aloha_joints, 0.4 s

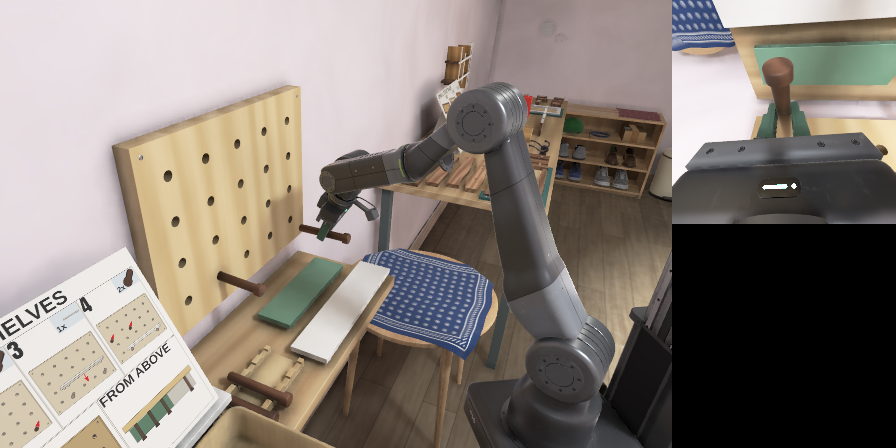R joints 47 37 77 -1 41 -16, 437 -502 155, 28 -31 -91, 53 84 -12, 19. Torso joints 392. Base. Camera 544 546 743, -12 -87 -47, -99 12 2
[0.819, 0.643, 1.338, -0.010, 0.723, -0.271, 0.17, 0.392, 0.000, 0.000, 0.000]

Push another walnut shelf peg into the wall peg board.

[0.833, 0.695, 1.235, -0.018, 0.768, -0.284, 0.00, 0.392, 0.000, 0.000, 0.000]
